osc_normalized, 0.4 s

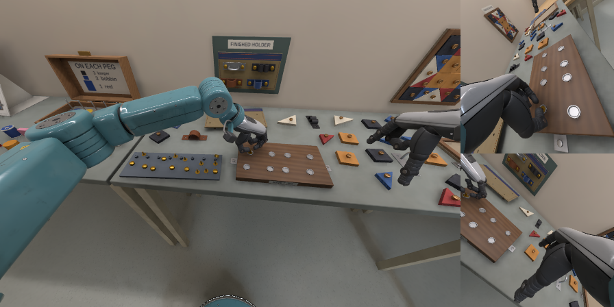R 468 -311 133, 0 0 -100, 100 0 0, 72, tips 15 -12 123, 16 105 124, 6 44 75. L 570 -26 26, 0 0 -100, -49 87 0, 4, tips 17 -33 106, 18 -61 108, 7 -43 73. Base. Head 5 46. Camera 208 8 379, 70 7 -72, 9 -100 0

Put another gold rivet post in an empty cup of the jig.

[0.000, 0.000, 0.000, 0.000, 0.000, 0.000, -0.50, 0.000, 0.000, 0.000, 0.000, 0.000, 0.000, 0.000, 0.000, 0.000, -0.033, 0.082, 0.063, 0.000, 0.000, 0.000, 0.91, 0.000, 0.000, 0.000, 0.000, 0.000, 0.000, 0.000, 0.000, 0.000, 0.000, 0.000, 0.000, 0.000, 0.000]
